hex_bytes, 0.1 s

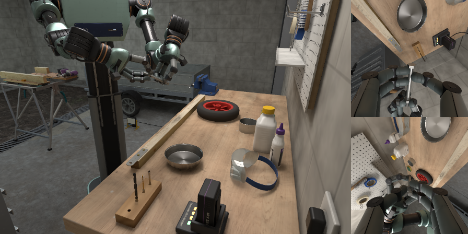R -98 165 790, 77 48 42, -62 70 36, 2, tips 0 -12 145, 12 8 146, -12 6 146. L -48 204 815, -25 81 -53, 60 -30 -74, 1, tips 0 11 129, 12 -7 130, -12 -7 130. Camera 1390, 0 38 92, 100 0 0

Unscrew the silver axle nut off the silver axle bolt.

8008008007F87FD54CFFF8008127FC8007F37FA8007EC7FA800800800800800800FF5800800800800800800800800800
